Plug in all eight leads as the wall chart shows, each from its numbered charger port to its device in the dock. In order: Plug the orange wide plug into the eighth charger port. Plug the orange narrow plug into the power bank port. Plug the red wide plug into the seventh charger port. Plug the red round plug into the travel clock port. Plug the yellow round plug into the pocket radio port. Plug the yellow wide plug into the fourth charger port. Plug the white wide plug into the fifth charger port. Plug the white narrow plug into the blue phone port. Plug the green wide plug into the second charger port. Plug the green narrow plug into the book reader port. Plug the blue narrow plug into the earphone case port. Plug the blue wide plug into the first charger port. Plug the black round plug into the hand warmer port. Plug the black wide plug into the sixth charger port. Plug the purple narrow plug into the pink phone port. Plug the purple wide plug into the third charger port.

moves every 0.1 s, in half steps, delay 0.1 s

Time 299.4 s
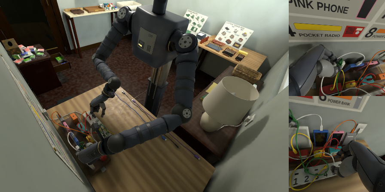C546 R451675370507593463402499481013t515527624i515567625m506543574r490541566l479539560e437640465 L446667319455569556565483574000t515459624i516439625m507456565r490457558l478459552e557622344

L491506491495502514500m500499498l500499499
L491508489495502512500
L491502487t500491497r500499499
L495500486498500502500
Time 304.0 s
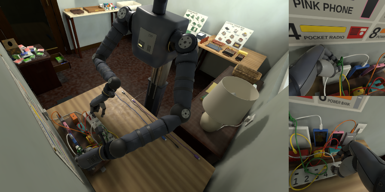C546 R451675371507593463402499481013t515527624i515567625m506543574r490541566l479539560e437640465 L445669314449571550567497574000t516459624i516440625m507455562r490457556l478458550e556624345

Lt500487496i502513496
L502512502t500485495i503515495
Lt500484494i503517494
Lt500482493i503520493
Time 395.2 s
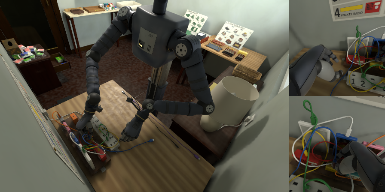C546 R441693346527589463424496435000t516537624i517555625m507545563r490543556l478542551e431630455 L489674339451587496521517596015t515474624i515432625m506456574r490459566l479461559e599635368

R498518504
R498520504
hold
hold
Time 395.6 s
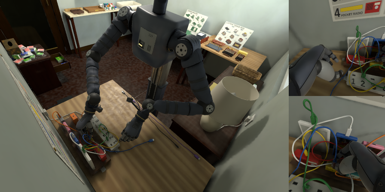C546 R441694346527589463424496435000t516537624i517555626m507545563r489543556l478542551e431630455 L489674339451587496521517596015t515474624i515432625m506456574r490459566l479461559e599635368

R498522506t501522491i503477489m500500499
R498524506t502524490i504476488
R498526506i503475488
R498528506
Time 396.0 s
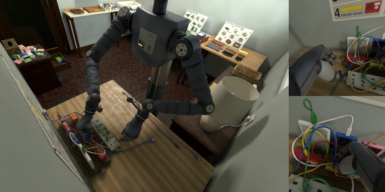C546 R441694346527589463424496435000t517537624i517555626m507545563r489543556l478542551e431630455 L489674339451587496521517596015t515474624i515432625m506456574r490459566l479461559e599635368

R498530506
R500526504
hold
hold
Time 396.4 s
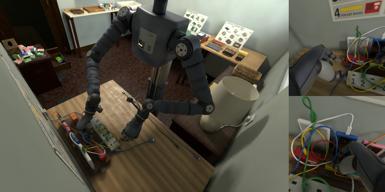C546 R440695346526589463424495435000t517537624i518555626m507545562r489543556l478542551e431630455 L489674339451587495521517596015t515474624i515432625m506456574r490459566l479461559e599635368

hold
Lt500504501i500495501
Lt500515502i499482502
Lt500528501i500474501
Lt500529499i500471498
Lt500523497i501480497
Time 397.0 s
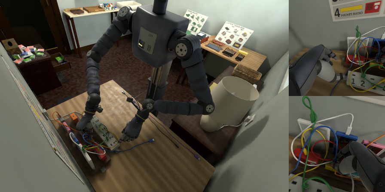C546 R440695346526589463424495435000t517537624i518555626m507545562r489543556l478542551e431631455 L489674339451587495521517596039t515489626i514414627m506456574r490459566l479461559e599635368

hold
hold
hold
hold
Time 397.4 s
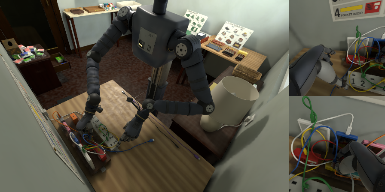C546 R440695346527589463424495435000t517537624i518555626m507545562r489543556l478542551e431631455 L489674339451587495521517596071t515512623i515396624m506456574r490459566l479461559e599635368

Le499492490
L496500498e498476468
Le495462452
Le493456448
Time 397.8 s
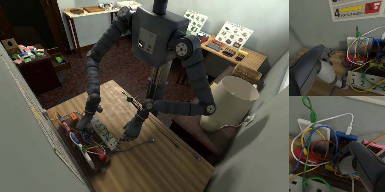C546 R441695346526589463424495435000t517537624i518555626m507545562r489543556l478542551e432631455 L489674339451587495521517596071t515512623i515396624m506456574r490459566l479461559e599633365

Le491456450
Le489458455
Le487460459
L498502498e486462463
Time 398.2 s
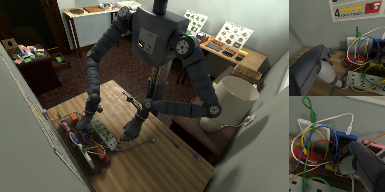C546 R441695346527589463424495435000t517537624i518555626m507545562r489543556l478542551e431631455 L489674339451587495521517596071t515512623i515396624m506456574r490459566l479461559e597624355

Le484462465
Le484464469
L498502496
hold
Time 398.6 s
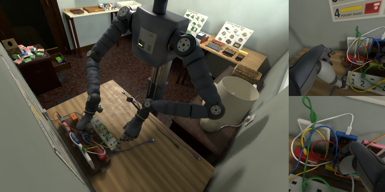C546 R440695346527589463424495435000t517537624i518555626m507545562r489543556l478542551e432630455 L489674339451587495521517596071t515512623i515396624m506456574r490459566l479461559e594616348

hold
hold
R500516504t501524490 L512506501502496496500t500496501i500502500e502494496
R500510502t500519492i502480491m500500502r500500501l501499501 L524510504503492490500t500485501i500510501
R500508500t499505497i500495496m500499506r500499504l501498503 L537514510505488486500t500484499i500512501
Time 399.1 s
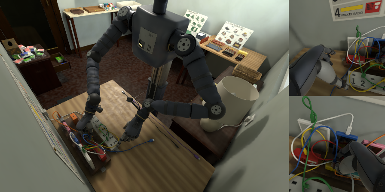C546 R441695346527589463424496435000t517537624i518555626m507545562r489543556l478542551e431630456 L490674339452587495520516597069t515511623i515397625m506456574r490459566l479461559e594615347

R500506500t498492500i498509500m500497508r501498508l501497506 L545516513505486486500t500487496i500510499
Rt499489500i498513500m499499508r500499505l500499505 L551516515505484484500t500490490i500510490
R500504502t498488501i497514501m499500506r500500502l500499504 L553516513505484482500t501489484i500511483
Rt499494500i498507500r500500502l501500503 L551516513505484482500t501490487i501510484
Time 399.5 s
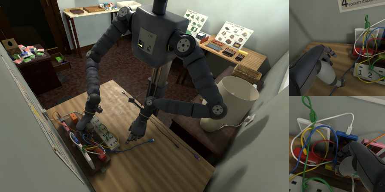C546 R440695346526589464424496435006t515531624i516562625m506543571r490541562l478539556e431630455 L500678342462592494512511599042t515492619i515414623m506456574r490459566l479461559e596615347

R500496502t500499500i499502500l501500504 L551518515505484482500t501488493i501509492
R495478510i500499500r500500502l501500504 L551518515507484484500t501490498i501510498
R488454525r500500502e466482528 L551518515507484484500t500496499i500505500
R487438543e453476545 L551518515505486482500i501505500
